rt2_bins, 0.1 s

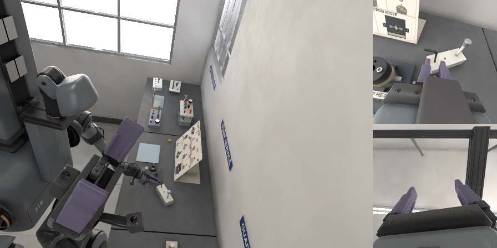R 411 -249 1189, 39 0 92, 3 100 -2, 94. L 348 556 91, 84 18 -52, 22 -98 0, 23. Base. Camera 487 -424 1398, -2 79 -62, 97 16 17

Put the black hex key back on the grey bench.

0 128 128 128 128 128 128 0 136 129 123 128 128 128 191 128 128 128
